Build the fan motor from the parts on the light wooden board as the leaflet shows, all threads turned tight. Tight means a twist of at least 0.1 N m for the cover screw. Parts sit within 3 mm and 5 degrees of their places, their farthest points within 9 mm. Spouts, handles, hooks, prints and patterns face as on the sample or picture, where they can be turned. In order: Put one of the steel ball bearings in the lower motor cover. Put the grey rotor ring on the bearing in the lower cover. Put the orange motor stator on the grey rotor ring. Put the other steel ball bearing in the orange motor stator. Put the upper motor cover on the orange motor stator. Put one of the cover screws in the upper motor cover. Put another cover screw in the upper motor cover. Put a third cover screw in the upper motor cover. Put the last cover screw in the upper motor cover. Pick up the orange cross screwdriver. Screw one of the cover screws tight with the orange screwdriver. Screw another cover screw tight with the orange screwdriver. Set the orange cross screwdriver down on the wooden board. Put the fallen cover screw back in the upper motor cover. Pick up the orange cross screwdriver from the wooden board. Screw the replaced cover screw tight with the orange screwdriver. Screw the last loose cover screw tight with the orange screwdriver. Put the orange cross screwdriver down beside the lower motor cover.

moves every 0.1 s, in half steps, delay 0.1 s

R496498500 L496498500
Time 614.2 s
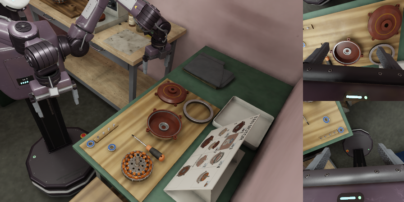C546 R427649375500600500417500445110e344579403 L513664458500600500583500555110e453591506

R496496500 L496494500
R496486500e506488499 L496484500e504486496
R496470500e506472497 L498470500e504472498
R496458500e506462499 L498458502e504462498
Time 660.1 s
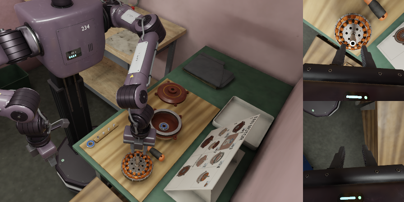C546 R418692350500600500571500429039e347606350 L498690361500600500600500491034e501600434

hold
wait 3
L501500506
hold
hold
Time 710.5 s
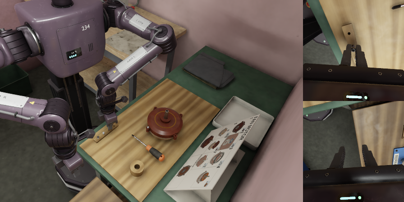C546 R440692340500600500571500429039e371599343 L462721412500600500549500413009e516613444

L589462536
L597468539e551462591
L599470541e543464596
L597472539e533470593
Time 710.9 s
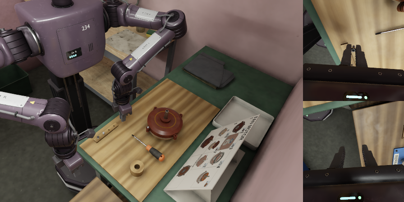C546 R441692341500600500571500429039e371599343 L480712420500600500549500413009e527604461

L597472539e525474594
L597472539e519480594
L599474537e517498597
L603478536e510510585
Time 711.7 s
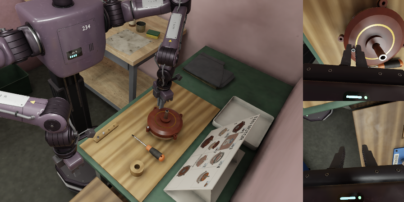C546 R441692341500600500571500429039e371600343 L528703435499600500549500413009e534601502

L592514497e505520491
L578516493
L555514492
L536508494
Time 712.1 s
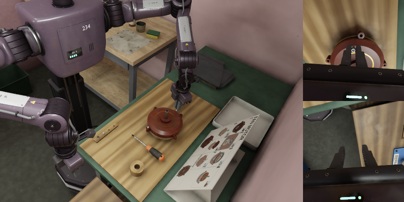C546 R441692341500600500571500429039e371599343 L548706434499600500549500413009e535604500

L516504498
hold
hold
L498498500
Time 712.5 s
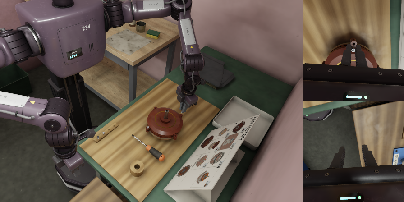C546 R441692341500600500571500429039e371599343 L551707433500600500549500413009e535604499

hold
L498504500500500502500
L498508500
L498508498500500502500
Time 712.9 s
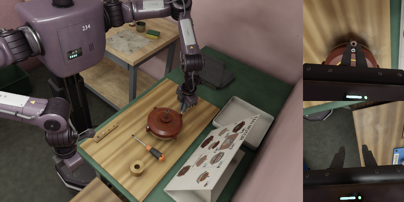C546 R441692341500600500571500429039e371599343 L551708433499600500549501413009e535605498

L498508500
L498510500
L498510502
L498510502
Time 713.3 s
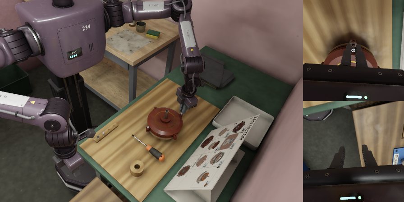C546 R441692341500600500571500429039e371599343 L551710433498600500549501413009e536606497

L498510502
L498510502
L498508500e502514496
L498508500e502516496
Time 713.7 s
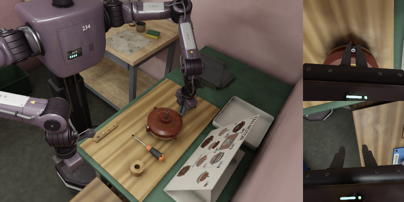C546 R441692341500600500571500429039e371600343 L551713433498600500549501413009e536608497

L498510502e501512494
L498506502e501508494
L498498502e500500496
hold
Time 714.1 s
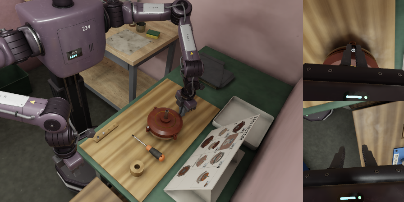C546 R441692341500600500571500429039e371600344 L551714433499600500549501413009e536609497

hold
hold
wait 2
L498498500500500500514
hold
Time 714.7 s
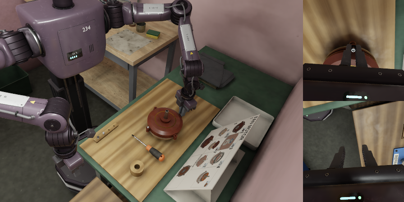C546 R441692341500600500571500429039e370600344 L551714433498600500549501413009e536609497

hold
L498500502
hold
hold
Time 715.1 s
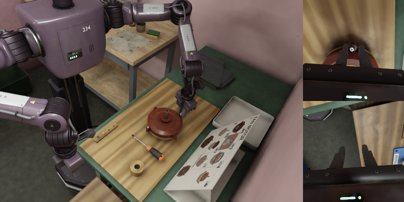C546 R441692341500600500571500429039e370600344 L551714433498600500549501413023e536609497

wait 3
L496498500
hold
hold
L496478502500500500504
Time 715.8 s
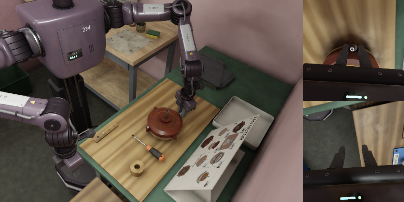C546 R441692341500600500571500429039e370600344 L551714433498600500549501413023e536609497

L488458503500504500500
L460450507500520500500
L431448510500534500500
L413450510500542500500
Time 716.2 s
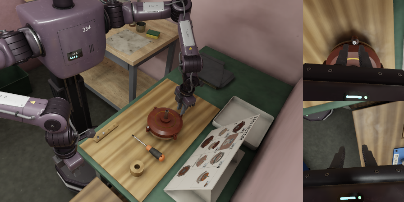C546 R441692341500600500571500429039e370600344 L545705433498600500540501408027e535605501

L406456507500546500500
L401470497500550500500
L398486488500552500500e500482464
L399502478500554500500e499482442
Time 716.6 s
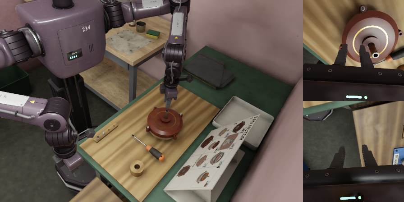C546 R441692341500600500571500429039e371600344 L524697434499600500504501400027e534601500

L400516471500554500500
L402524469500554502500
L405528465498552502500
L407532464498552500500
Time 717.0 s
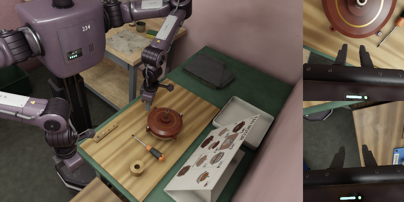C546 R441692341500600500571500429039e371600343 L502701426499600501463501407027e533601482

L407532464498552500500
L407532464498552500500e466510401
L407532464500552500500
L407532464500550500500
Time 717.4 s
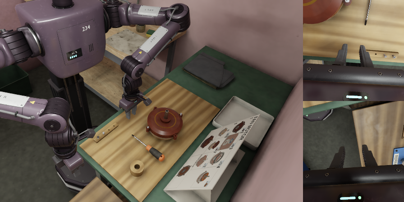C546 R441692341500600500571500429039e371600344 L484708419500600500433500426027e529603466

L409532464498550500500
L413530466498550500500
L420530469498546500500
L439534477498534500500
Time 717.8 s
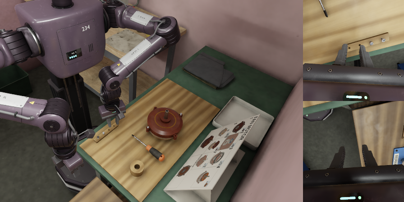C546 R440692340500600500571500429039e371600344 L462716409500600500408500462027e513609441

L462538488498522500500
L481534496
L494526501500504502500
L502512502
